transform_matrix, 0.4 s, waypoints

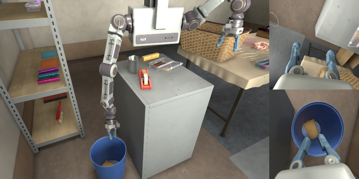R 275 -330 349, 45 -3 -89, 57 -76 31, 20. L 355 254 942, 4 -3 -100, -94 -35 -2, 72. Base. Camera 1010 -336 1204, -81 17 -56, 21 98 0
right matrix: 0.689 0.571 0.447 0.275 0.649 -0.760 -0.030 -0.330 0.322 0.311 -0.894 0.349; gripper: 0.020
left matrix: 0.348 -0.937 0.038 0.355 -0.936 -0.349 -0.033 0.254 0.044 -0.024 -0.999 0.942; gripper: 0.072
base: 0.000 0.000 0.000

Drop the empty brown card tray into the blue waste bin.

right matrix: 0.691 0.574 0.439 0.269 0.649 -0.760 -0.029 -0.331 0.317 0.305 -0.898 0.395; gripper: 0.047
left matrix: 0.348 -0.937 0.037 0.355 -0.936 -0.349 -0.033 0.254 0.044 -0.024 -0.999 0.942
